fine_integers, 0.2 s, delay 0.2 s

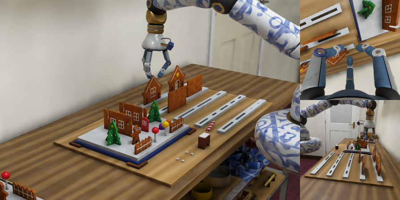R 597 -215 948, 3 9 -100, 95 30 5, 35, tips 0 -26 147, 22 13 147, -22 13 146. Camera 314 1274 1397, 18 -92 -34, -98 -20 1
59681,-21455,94811,-18404,-25030,-1419,3529,0,-2559,14685,2226,1293,14658,-2213,1288,14630

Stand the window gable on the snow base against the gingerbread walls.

60620,-25866,94992,-21874,-22088,-2212,3538,0,-2567,14683,2234,1300,14653,-2222,1298,14625
